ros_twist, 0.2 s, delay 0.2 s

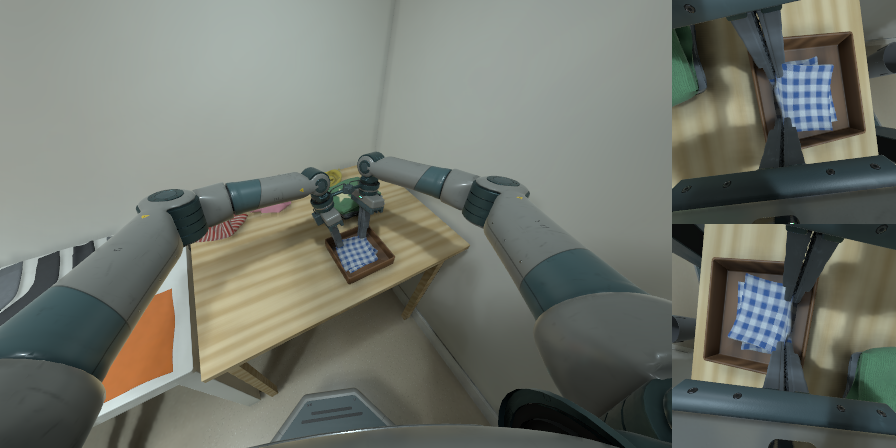R 661 -165 32, -26 9 -96, 91 36 -21, 2. L 629 -76 32, -13 -26 -96, -93 -31 21, 3. Base. Camera 137 -10 661, 68 -8 -73, -11 -99 0

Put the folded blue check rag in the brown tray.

right_twist: {linear: {x: 0.019, y: 0.009, z: -0.001}, angular: {x: 0.10, y: -0.32, z: -0.04}}
right_gripper: {position: 0.003}
left_twist: {linear: {x: 0.014, y: 0.008, z: 0.004}, angular: {x: 0.10, y: -0.32, z: 0.04}}
left_gripper: {position: 0.003}
cmd_vel: {linear: {x: 0.000, y: 0.000}, angular: {z: 0.00}}
